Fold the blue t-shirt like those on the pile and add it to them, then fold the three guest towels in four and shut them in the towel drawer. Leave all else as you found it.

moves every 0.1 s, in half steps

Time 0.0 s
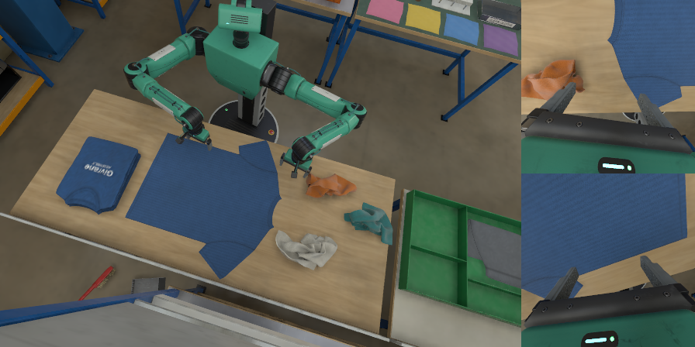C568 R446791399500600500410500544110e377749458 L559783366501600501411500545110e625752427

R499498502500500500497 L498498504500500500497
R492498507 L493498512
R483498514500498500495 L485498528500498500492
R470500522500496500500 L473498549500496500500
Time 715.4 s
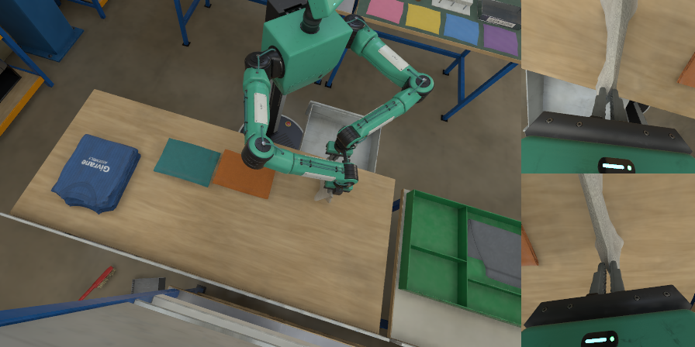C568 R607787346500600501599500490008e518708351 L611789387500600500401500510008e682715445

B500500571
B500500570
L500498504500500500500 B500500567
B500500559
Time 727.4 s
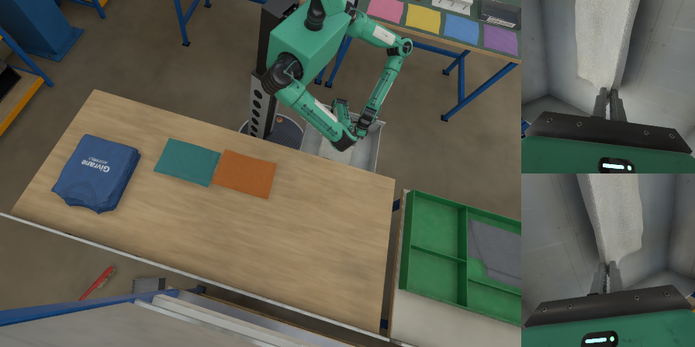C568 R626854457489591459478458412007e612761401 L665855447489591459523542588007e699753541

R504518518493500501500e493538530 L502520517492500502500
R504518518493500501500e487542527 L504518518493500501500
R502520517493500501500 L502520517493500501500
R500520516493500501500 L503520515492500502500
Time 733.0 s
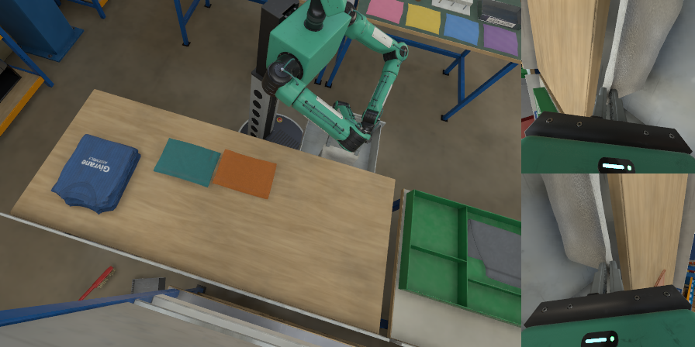C568 R618830426481567428483425436006e615742391 L657831416481567428517575565007e697759537

R499512502 L499510502
R499518506 L500518504
R498522508 L501522507
R499526511 L501526512
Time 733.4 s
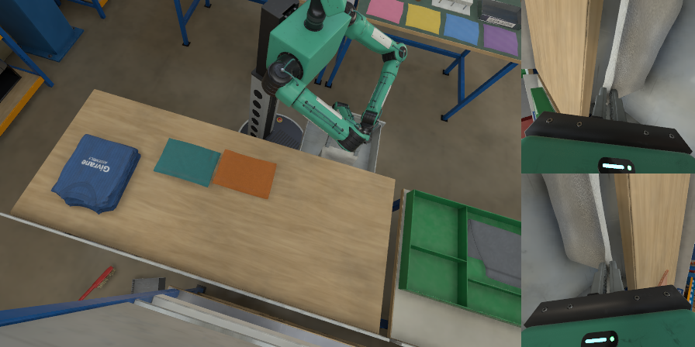C568 R619834427481566428483425436006e615745393 L658835417481567428517575565007e696761537

R501526514 L501526514
R504524518 L504524518
R505522521503500499500 L505522521501500498500
R505518525 L505518525
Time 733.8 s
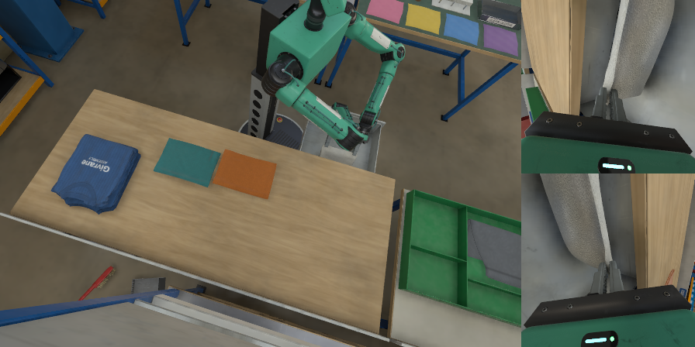C568 R619839430481567428483425436006e615749397 L659840420481567428517574565007e695763540

R504514527503500499500 L504514527503500499500
R504512530 L505510528
R506510531503500499500 L507508529
R504510530 L506510531503500499500
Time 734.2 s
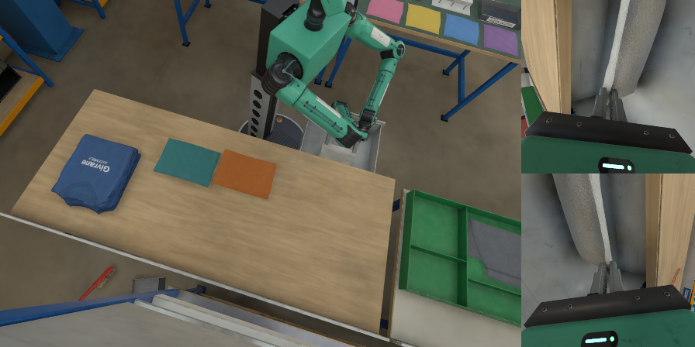C568 R621842437481568429483427434006e616753402 L660843427482568429517573566007e696762544

R504510530503500499500e507508524 L505512528
R505512528504500497500 L506512526503500499500
R506514526505500498500 L505514528505500498500
R505518528506500497500 L505516528506500497500
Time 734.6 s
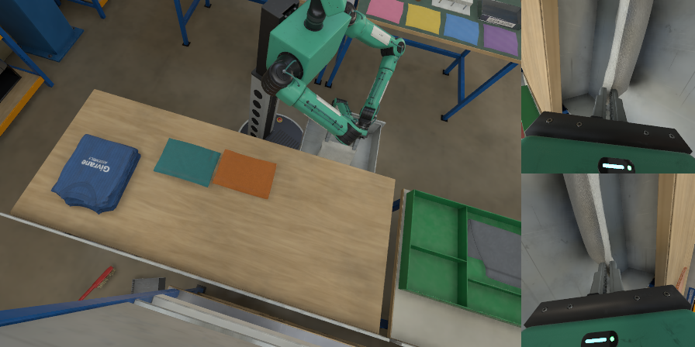C568 R623845444482570431483429432006e617755407 L662847434482570431518571568007e696760548

R504518527506500497500 L504518527505500498500
R504518527507500499500 L504518527505500498500
R505518525507500499500 L507518524508500498500
R505520525508500498500e491524509 L505522525508500498500
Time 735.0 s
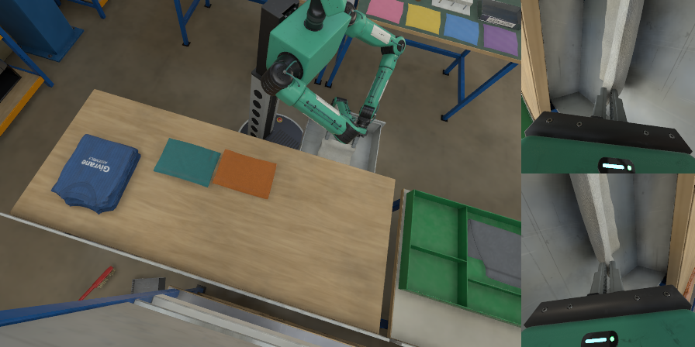C568 R624849449482573434482432429006e617759410 L663850439483573434519568571007e696759550

R505522525509500496500e483534502 L504522522508500498500
R503524524508500498500e484532505 L505524525508500498500
R504522522508500498500 L506522523508500498500
R504524522509500496500 L506524523509498496500
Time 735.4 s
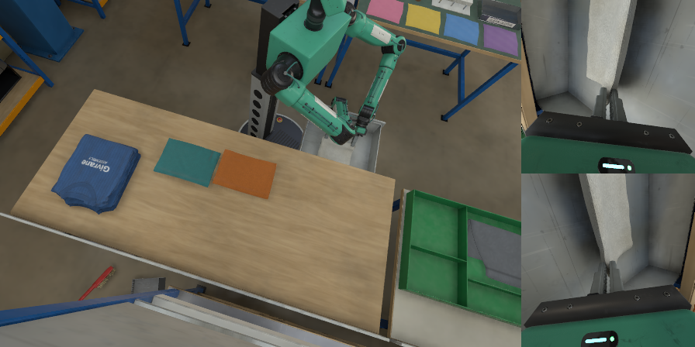C568 R626855455484578439480437425006e614765412 L665856445484578439520563575007e696759550

R504524522509500496500e485526506 L505524521509500496500
R502524522508500498500e478536504 L503524520508500498500
R503524520507500499500e482532508 L504524518508500498500
R502526517505500498500e486526509 L503524520508500498500
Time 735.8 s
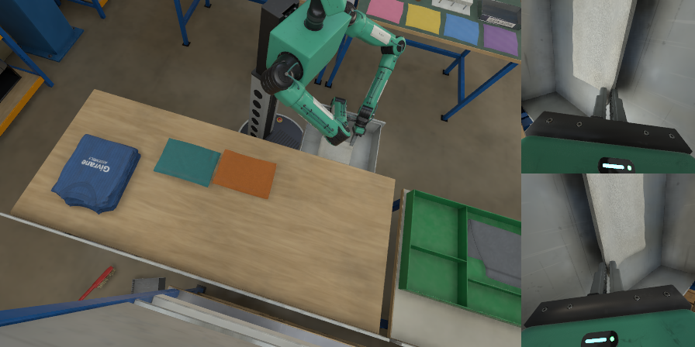C568 R627861459485581444479442421006e610771414 L666862449485581444521558579007e696759550

R502522517506498497500e485524506 L503522515505500498500
R500518513505500498500e485522503 L502518513505498498500
R500512509504500500500e486518501 L500512509
R498506504503500499500e491512500
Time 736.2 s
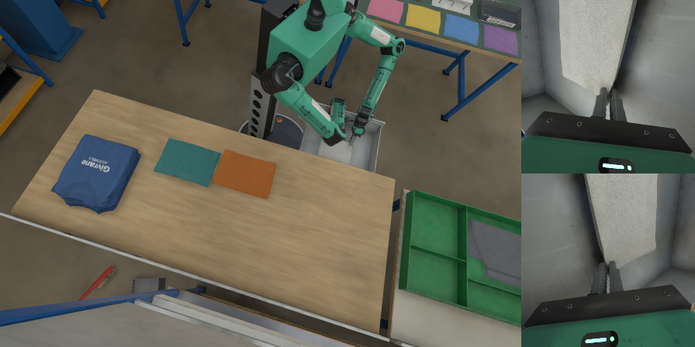C568 R628865462486583447479445419006e607776415 L667866452486583447521555581007e696761550

L500500500
hold
hold
R498500499500500500508 L498498499501500498507
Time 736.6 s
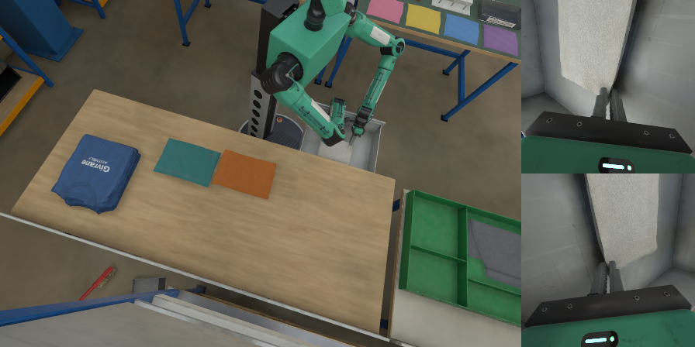C568 R628865462486583447479445419006e607777415 L667867452486583447521555581011e696761550

R497498501
hold
L497496501
R498498499501500498510 L497496501500500500510
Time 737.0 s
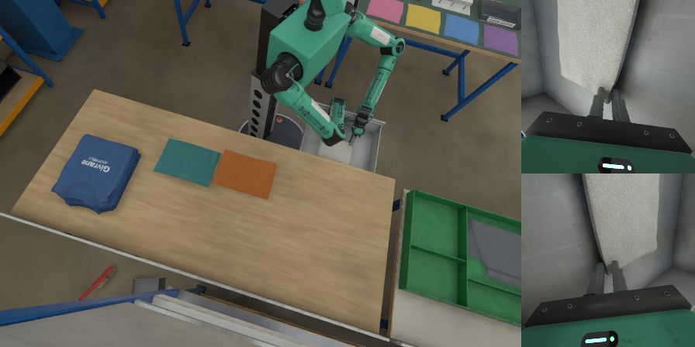C568 R628865463486584447479445419023e607777415 L667866452487584447521555581023e696761550

R498494499 L498494499
R500492500500500500500 L497492501
R501486507 L498486508
R501480514500500500504 L501480514500500500505
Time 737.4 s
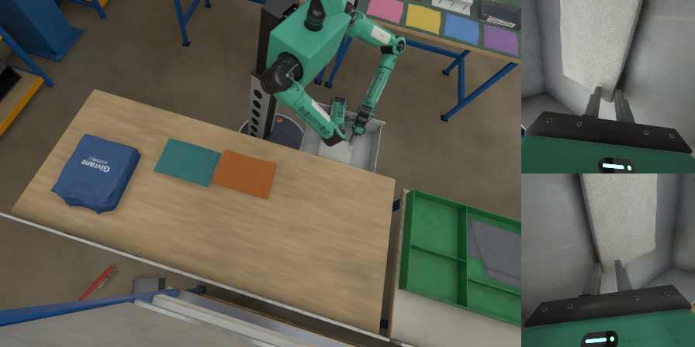C568 R628863464486584447479445419028e607776415 L667864453487584447521555581029e696760551

R502468517503500499500 L502468517503500499500
R501460514505500498503 L501460514505502498503
R499454502511500497500 L499452502511502497500
R497450489516502495503 L499448490518502496500
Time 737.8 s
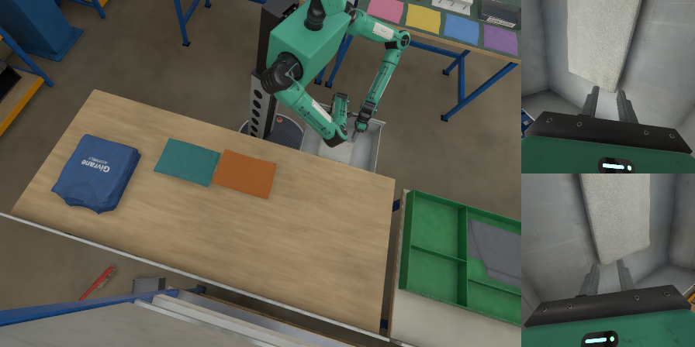C568 R629856466487586451478449417031e608774412 L668857456487586450522551583032e699753553

R499450481519502494500e494470435 L498448478522502494500
R498452478519502494500e490470435 L500450475522502494505
R497452480519502494500e485472435 L500450475519502494500
R499452481519502494504 L502450476519502494500
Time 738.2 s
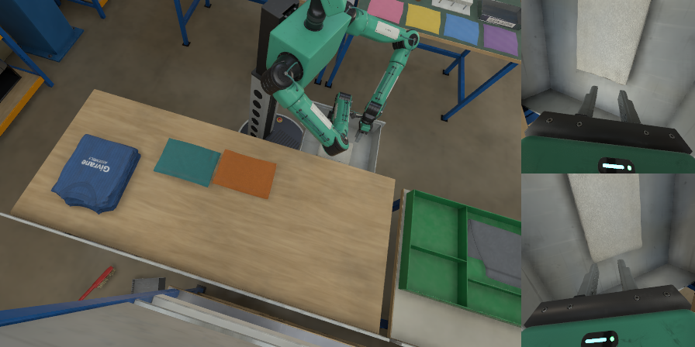C568 R629845461491593464475463410034e606767397 L669846450491593464525537589037e703743542

R504452480519502494500 L503450474519502494500
R504452480518504496500 L504448472517504493503
R505452478516504495500 L505450473516504495500
R507454479516504495503 L508452473516504495500
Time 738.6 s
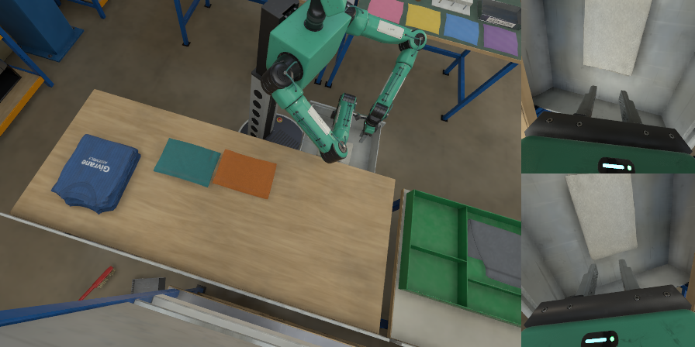C568 R630833456495598479471478407041e602762385 L671834444494597478529522593040e705735532

R509456480515504494500 L508454473516502495500
R509460480514504496500e481474460 L507458474515502494500
R507470483511502497500 L507468479511502497500
R507478488508502498500 L506476485508502498503
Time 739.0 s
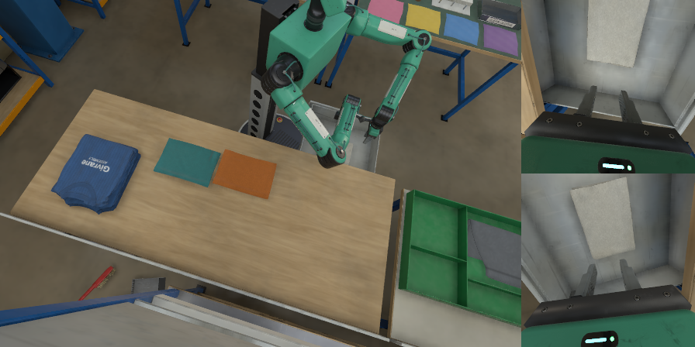C568 R632826452497599488469487406041e597758377 L673827439497599487531513594040e705728523

R503488495 L502486492
R498494499
R497498501
hold
hold
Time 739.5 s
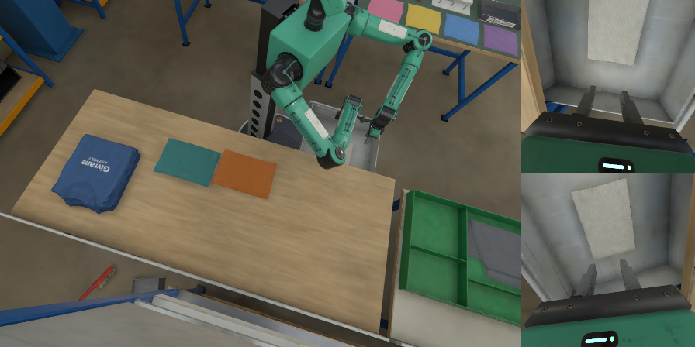C568 R633825452497599490468489406041e596757375 L673826438497599489532511594043e704727521

hold
R503490495501500498500 L504490493503502499500
R511478488503502499500 L510478485
R519464478505504498500 L517462473505504498500
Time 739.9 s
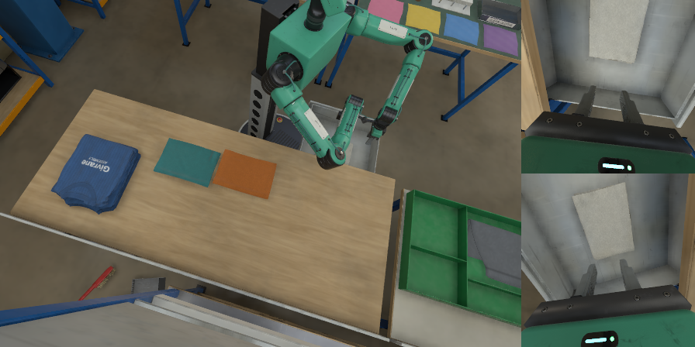C568 R634823451497600491467490406041e596756374 L675824437497599490533510594043e704726520

R525454470505504498500 L524454465508504498500
R527450467506506497500 L525448459506506497500
R529450468508506498500 L524448460505506498500e492474464
R530448471508506498500e490484485 L526446460505506498500e490470463
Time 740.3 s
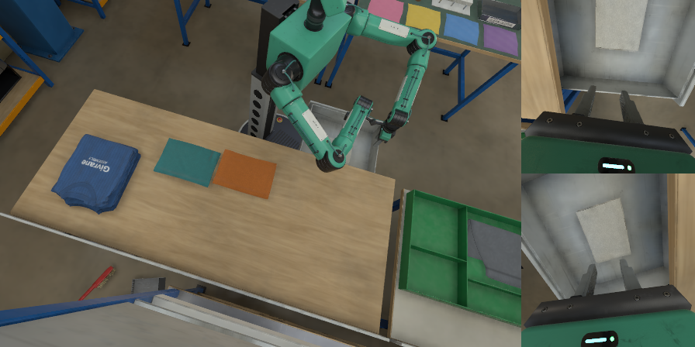C568 R642811443499600497463496407041e593750368 L681812427499600496537504593043e703720514

R527450471505506498500e491470479 L527448462506504497500
R520460476505504498500 L521458470505504498500
R513472484 L513472480
R507486492 L507486492501502498500
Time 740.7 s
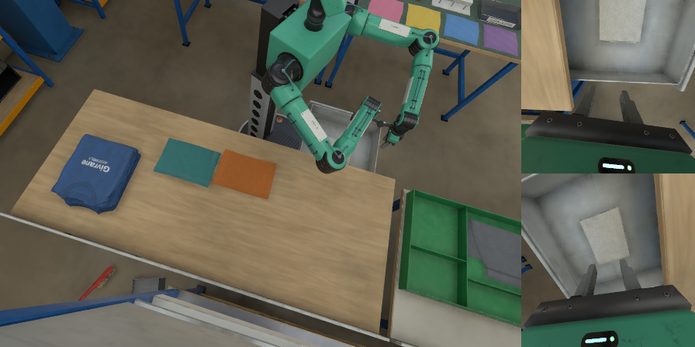C568 R645804439500600500461500408041e591745365 L686805422499600499539501592043e702716508

L501494498501500498500
hold
hold
hold
B500500497
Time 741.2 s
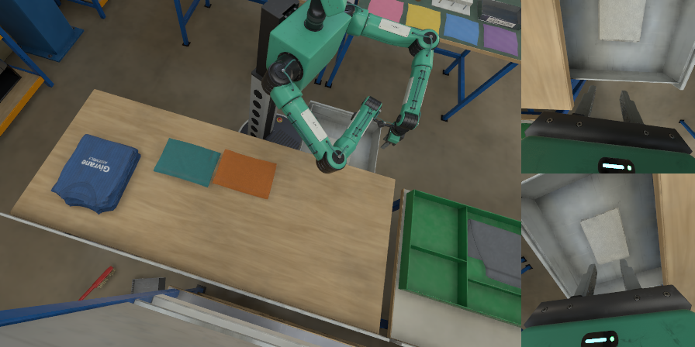C568 R646804438500600500461499408041e591745365 L686805421500600500539500592043e701715507

B500500490
B500500482
B500500475
B500500468
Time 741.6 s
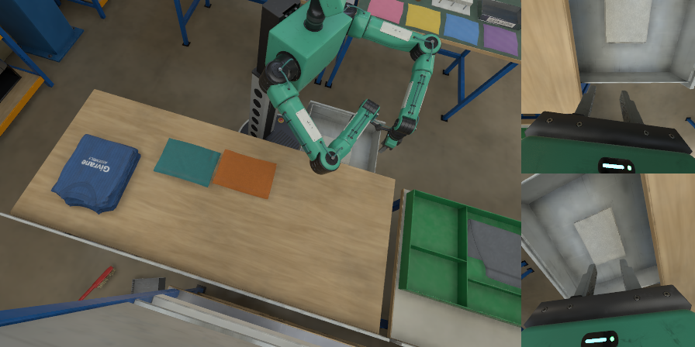C568 R643804434500600499456499410041e585745363 L682805415500600500544500590043e702716500

B500500461
B500500455
B500500449
B500500443
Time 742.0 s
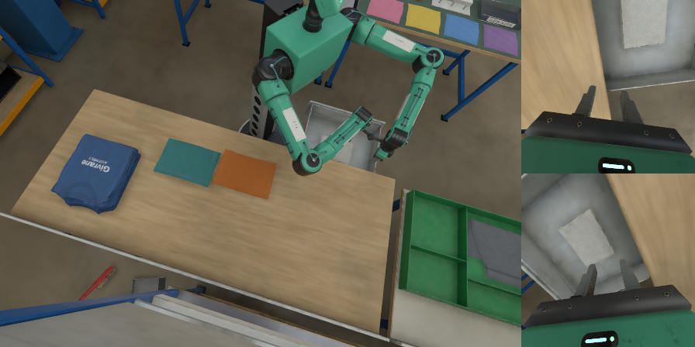C568 R633804423500600500445499417041e566745360 L669805398500600500556500583043e700716480

B500500437
B500500432
B500500429
B500500425
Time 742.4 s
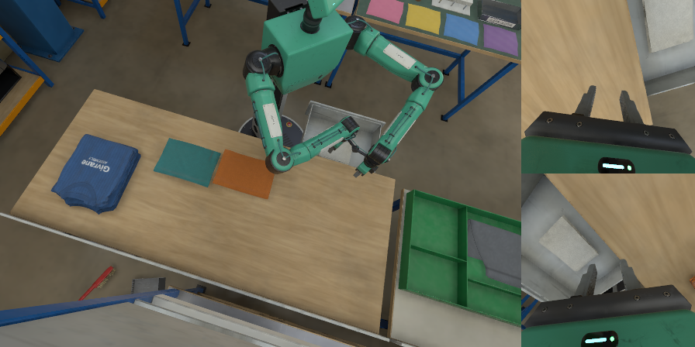C568 R613804406500600500427499432041e538745361 L643805375500600500573500568043e694715451

B500500422
B500500419
B500500418
B500500417
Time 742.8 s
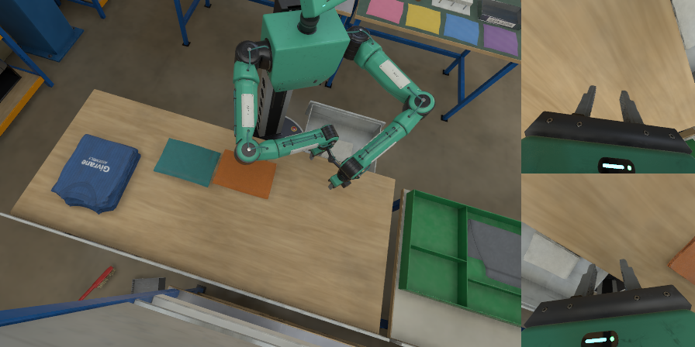C568 R592804396499600500414499449041e505745369 L614805359500600500586500551043e678715419

B500500417
B500500417
B500500418
B500500419
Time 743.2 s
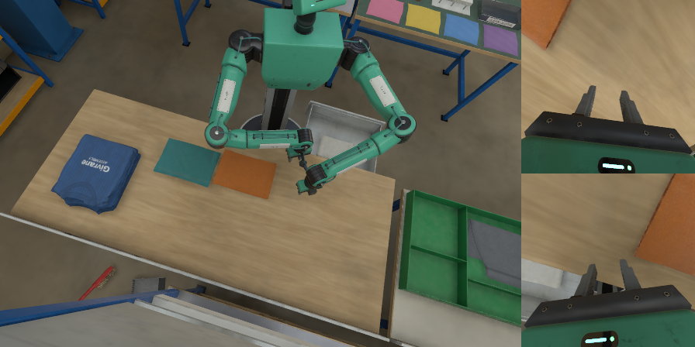C568 R561804390500600500403500475041e473745386 L572805348500600500597500525043e653715391

B500500422
B500500425
B500500429
B500500433
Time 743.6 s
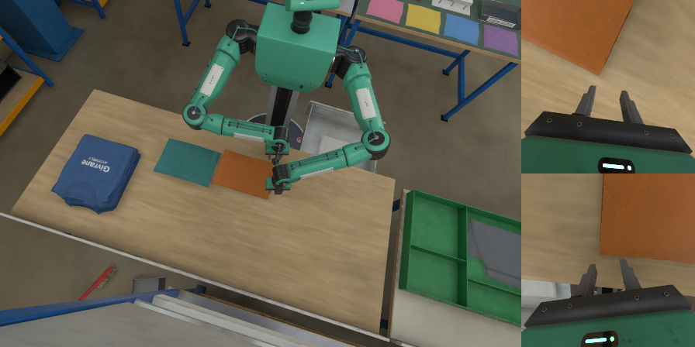C568 R537804391500600500400500497041e450745407 L538805348500600500600500502043e626715371

B500500438
B500500443
B500500448
B500500454
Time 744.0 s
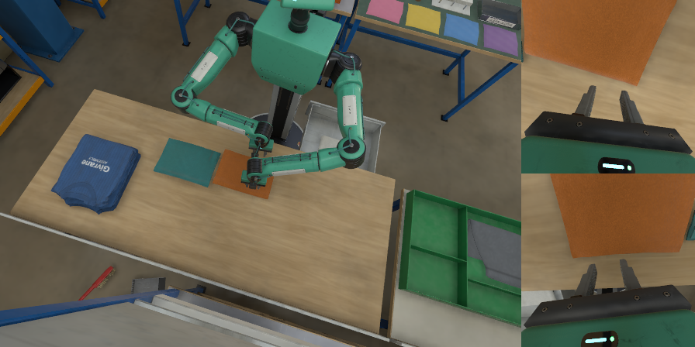C568 R518804396500600500401500514041e435745427 L512805353500600500599500485043e602715360

B500500461
B500500468
B500500475
B500500482
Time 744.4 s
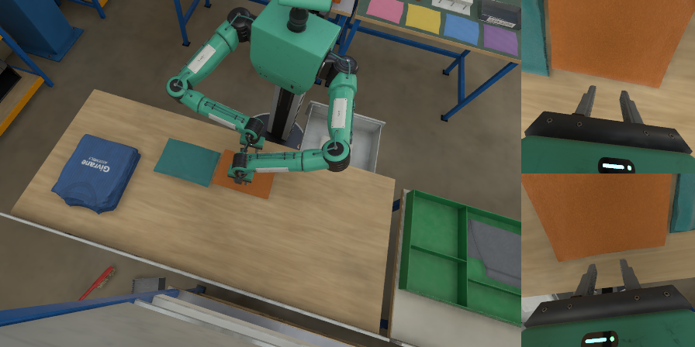C568 R509804399500600500403500523041e428745440 L499805357500600500597500476043e587715356

B500500489
hold
hold
hold
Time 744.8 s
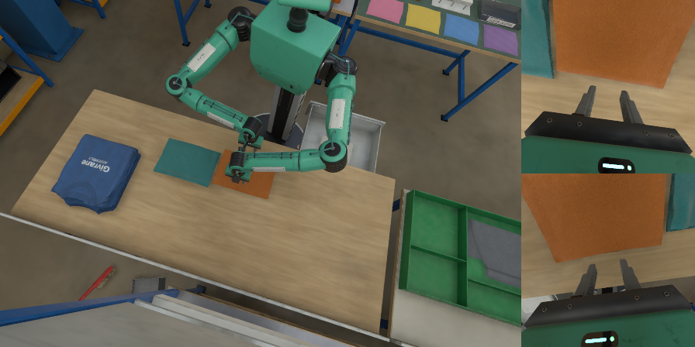C568 R508804400500600500403500525041e427745443 L497805358500600500597500475043e585715356

hold
hold
R499508502 L501508503
R499522502 L502522501
R498538499 L502538501
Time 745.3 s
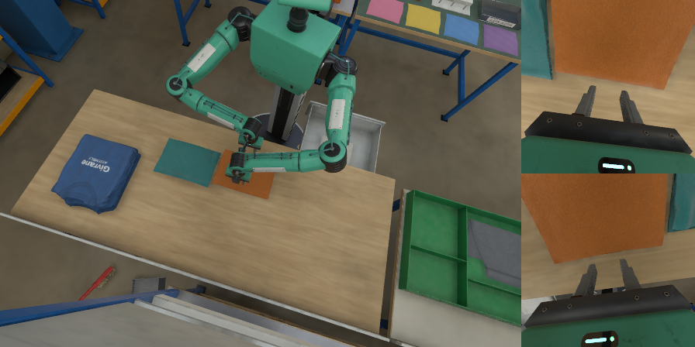C568 R508805400499600500403499525041e427746443 L497806358500600500597500475043e584717356

R496548498 L502548501
R496554498 L502554501
R496552498 L503552499e486530504
R498552499 L504554500e484528505
